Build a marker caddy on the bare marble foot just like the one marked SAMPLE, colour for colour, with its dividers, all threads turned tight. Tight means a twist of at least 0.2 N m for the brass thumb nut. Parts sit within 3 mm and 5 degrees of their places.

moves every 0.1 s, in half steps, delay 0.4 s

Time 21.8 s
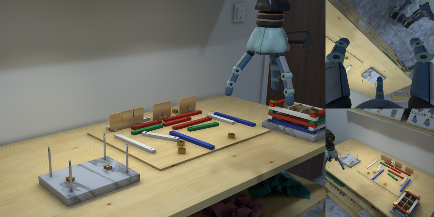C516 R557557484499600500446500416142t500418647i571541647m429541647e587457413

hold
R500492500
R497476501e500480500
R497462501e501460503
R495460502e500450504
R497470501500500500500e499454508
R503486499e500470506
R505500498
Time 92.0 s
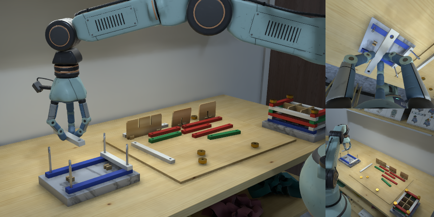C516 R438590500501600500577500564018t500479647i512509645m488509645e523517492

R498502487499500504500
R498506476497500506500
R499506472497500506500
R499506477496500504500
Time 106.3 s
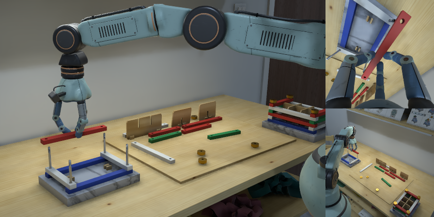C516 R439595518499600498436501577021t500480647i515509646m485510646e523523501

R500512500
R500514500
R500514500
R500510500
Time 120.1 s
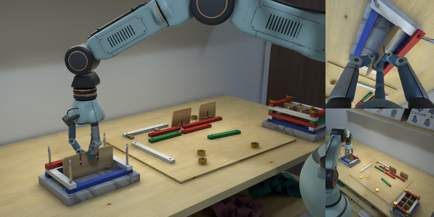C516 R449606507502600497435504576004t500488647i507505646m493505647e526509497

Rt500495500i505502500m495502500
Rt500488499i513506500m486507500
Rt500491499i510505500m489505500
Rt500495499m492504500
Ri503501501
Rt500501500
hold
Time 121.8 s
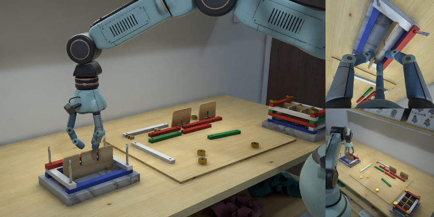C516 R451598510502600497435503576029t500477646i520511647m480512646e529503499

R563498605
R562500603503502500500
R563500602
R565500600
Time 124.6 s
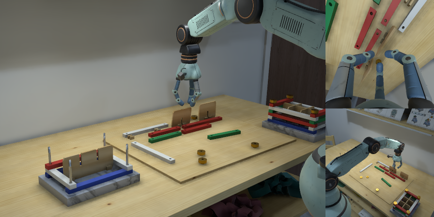C516 R522603626500600500438500578029t500477646i520511647m480512647e565513556

R500510500
R500512500
R500512500
R500512500
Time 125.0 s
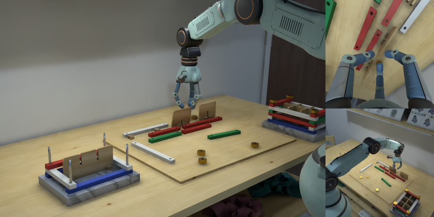C516 R523605626500600500438500578029t500477646i520511647m480512647e565513556

R500510500
R500506500
hold
hold
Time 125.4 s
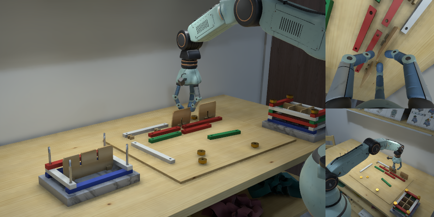C516 R523608626500600500438500578029t500477646i520511647m480512647e565515557

Rt500505500i495498500m504497500
hold
Ri495497500
Rt500505500i495497500m504498500
Rt500505500i495497500m504498500
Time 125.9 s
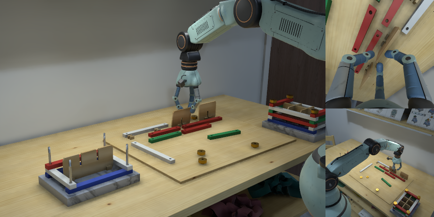C516 R523609626500600500438500578029t500478646i520511647m480512647e565516557

Ri495497500m504498500
Rt500505500i495497499m505498500
Rt500505500i494497499m505497500
Rt500503500i494496499
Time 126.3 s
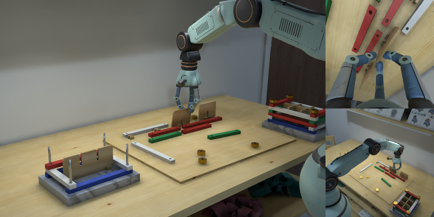C516 R523609626500600500438500578017t500484646i514508647m485509647e565516557

Rt500499500m505497500
Ri495496499m505496499
Ri496496499m506496499
Rt500505498i496496497m504497497
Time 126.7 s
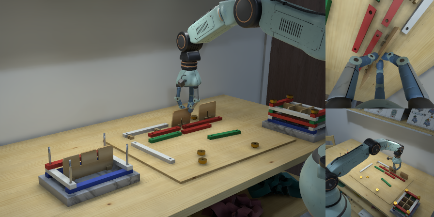C516 R523609626500600500438500578007t500488647i508506647m490507647e565516557

Rt500508497i493494495m507495495
R501498499
R500478497t500507497
R496456490500502500500
R481448462501514501500
R466452431500526500500
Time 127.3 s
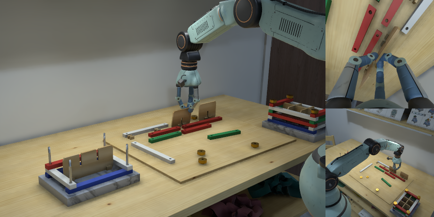C516 R523609626500600500438500578003t500488647i506505647m493505647e565516557

R455460410501532499500
R450470402500534500500
R447476399499538499500
R447480399499538499500
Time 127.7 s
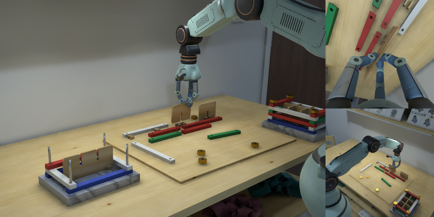C516 R520600620499600500444499583003t500488647i506505647m493505647e564504551

R447482399500536500500
R448482398499538501500
R448482398499538501500
R448484398500538500500
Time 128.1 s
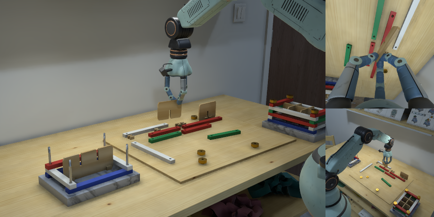C516 R509594598500600501468499595003t500488647i506505647m493505647e559491539

R447484397500538500500
R447484397499538501500
R448484398499538501500
R450484399499538499500
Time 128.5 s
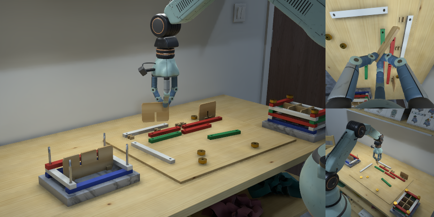C516 R499590579500600501492499600003t500488647i506505647m493505647e556485530

R447484397499538499500
R445484398499538501500
R447484399499538501500
R448484398500538500500
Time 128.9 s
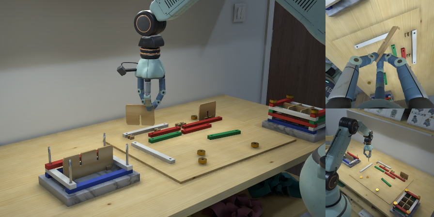C516 R487587556500600501521499598003t500488647i506505647m493505647e552480519

R447486397500538500500
R447486399499538501500
R451496406499534501500
R461506422500528500500
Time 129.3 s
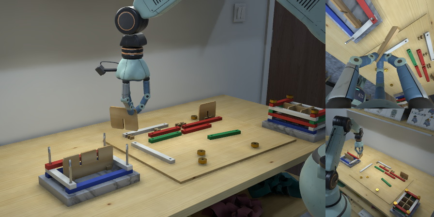C516 R476583534500600501548499588003t500488647i506505647m493505647e547480508

R475522451500518500500
R490530479499508501500
R497522494499504501500
hold
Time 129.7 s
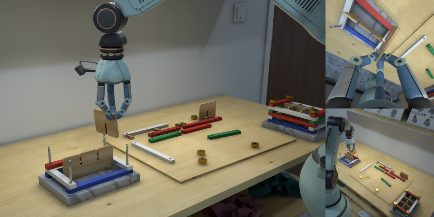C516 R463581510500600501572499569003t500488647i506505647m493505647e540484496

hold
R500500500
hold
R500500500500500503500
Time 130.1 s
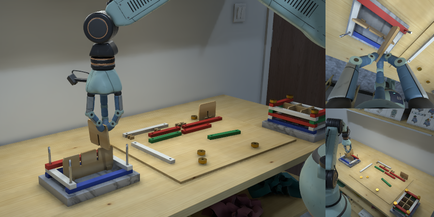C516 R461586505500600500577500564003t500488647i506505647m493505647e538486495

R499500499499500504500
R499502499497500509500
R499502499497500509500
R500500497497500506500
R499502499499500504500
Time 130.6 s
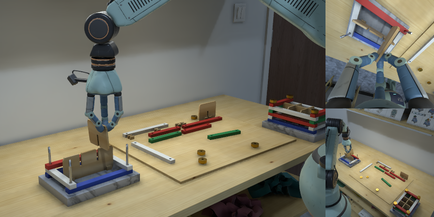C516 R461586505499600500577501564003t500488647i506505647m493505647e538486495

R500504500
R500506500499500501500
R500510500
R500514500
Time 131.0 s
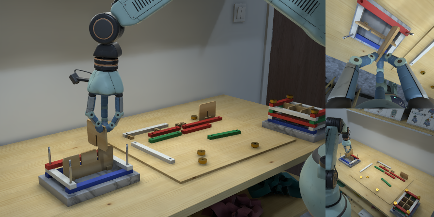C516 R460586504494600498577506564003t500488647i506505647m493505647e540484495

R500516500
R500516500
hold
hold
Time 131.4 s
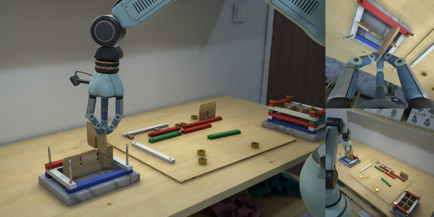C516 R460588504493600498576507564003t500488647i506505647m493505647e540484496

hold
R501512499
R501526499
R500528500500500503500
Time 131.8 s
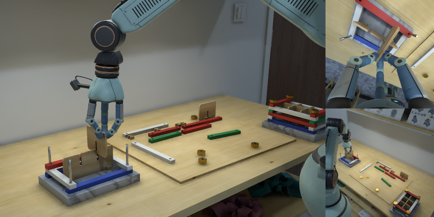C516 R460591504493600498576507564003t500488647i506505647m493505647e539485496

R500522500
R503520500
R500518500
R500512500
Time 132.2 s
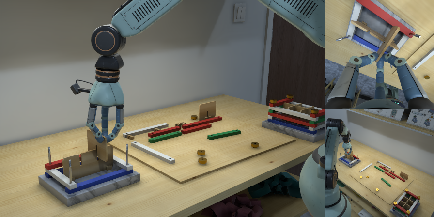C516 R460594504492600498576507564003t500488647i506505647m493505647e538486496

hold
hold
R500498500
R500500500
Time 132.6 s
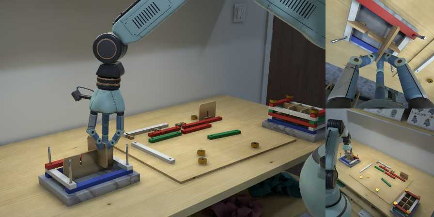C516 R460598504492600498576508564003t500488647i506505647m493505647e537488496

R499510501
R499522501
R500526500
R500524500500502500500
R500518500
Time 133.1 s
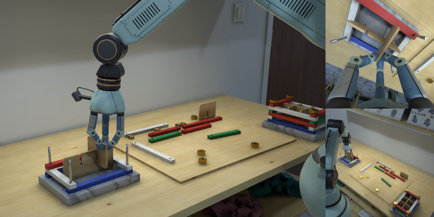C516 R460598504491600498576508564003t500488647i506505647m493505647e537488496

R500512500
R500508500
hold
hold
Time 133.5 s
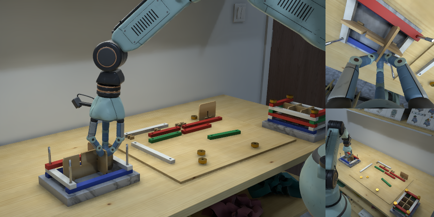C516 R460603504492600498577508564003t500488647i506505647m493505647e535491497

R500500500
hold
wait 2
Rt500504498i496497497m504497498
Rt500501500i499499500m501500500
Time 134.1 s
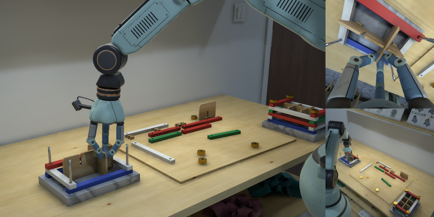C516 R460605504491600498577508563004t500487647i506505647m493506647e534492497

Rt500498500i502501500m498501500
Rt500496500i503502500m497502500
Rt500492499i509505499m493504499
Rt500493499i509504500m493503500
Rt500498500
Rt500501500i504501500
Ri503500500
R500498500i503500500m499500500
R500496500
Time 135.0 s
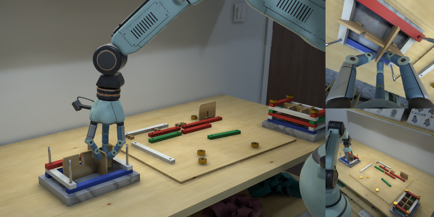C516 R460605504492600498577508563016t500481647i512509646m488508646e534492497

Ri503500501
hold
Ri500500501
hold
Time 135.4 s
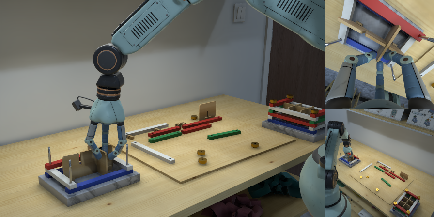C516 R460605504491600498577508563019t500481647i514509646m485509647e535491497

Rt500496500i504502500m496502500
Ri505503500
hold
Ri504503500
R500492503i504502500
R502470507499502499500
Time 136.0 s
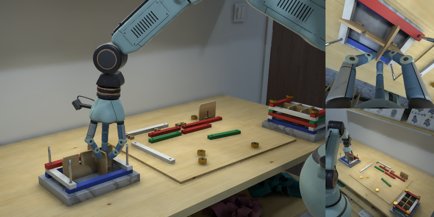C516 R460604504491600498577508563021t500481647i516509647m484509647e535491497

R510456521499508499500
R529458550499518499500i499499500
R546468580499526499500
R555480596498532496500i498499500
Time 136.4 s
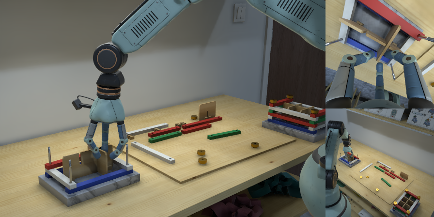C516 R460604504491600498577508563029t500478647i520512646m481511647e535491497

R560490605498534496500
R560498605498536496500
R563500605498536496500
R563502605500536497500
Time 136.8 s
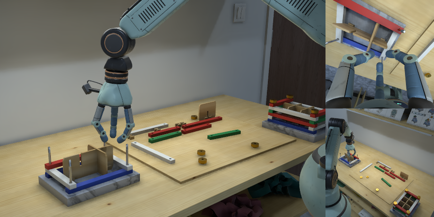C516 R466595515492600498584508553030t500478647i521512646m481511647e541484501

R560502605500536497500
R559502603500534497500
R560502605500536497500
R560502605500536497500
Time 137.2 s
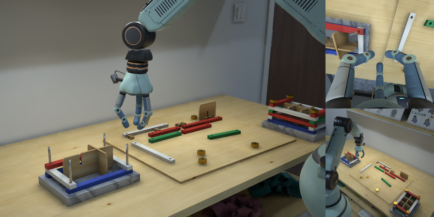C516 R479594538494600498596506529029t500478647i520512646m481511647e548481512

R560504605500534497500
R562504603500536497500
R560502605500536497500
R560502605500534497500
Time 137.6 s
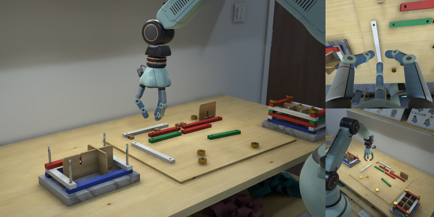C516 R493594561495600498600505502029t500478647i520512646m481511647e554481523

R560502605501536496500
R560502602501536496500
R559504603500534497500
R559504603501534499500
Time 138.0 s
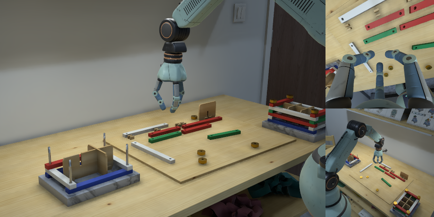C516 R508595587496600498596503471029t500478647i520512646m481511647e561486537

R559506600503534497500
R554508594503532497500
R550512587501530499500
R546516580501528499500
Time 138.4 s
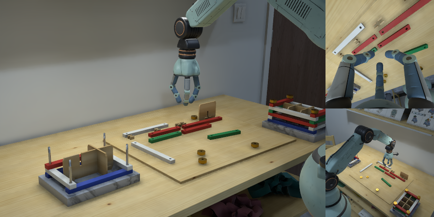C516 R522595610498600498585501447029t500478647i520512646m481511647e567495549

R538524567501522499500
R526530545501514499500
R513526521501508499500
R504512507
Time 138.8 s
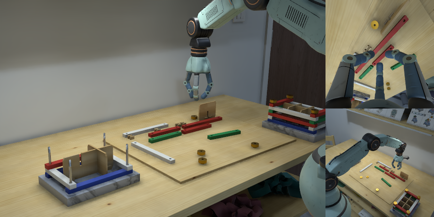C516 R532597628499600499572500430029t500478647i520512646m481511647e571505557

hold
hold
R497502500
R494504500
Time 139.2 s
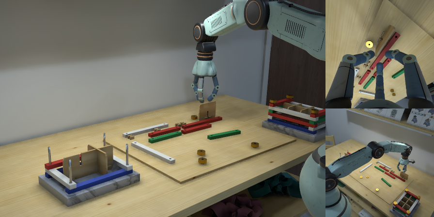C516 R538602638500600499562499422029t500478647i520512646m481511647e574518563

R493506499
R491506497
R494506497
R496508499
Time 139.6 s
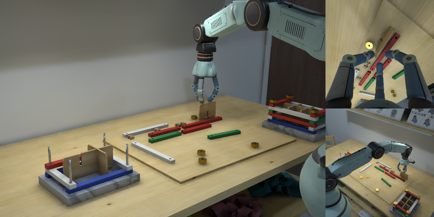C516 R538603638500600500562500422029t500478647i520512646m481511647e573519563

R499510499
R500512500
R500510500
R500510500
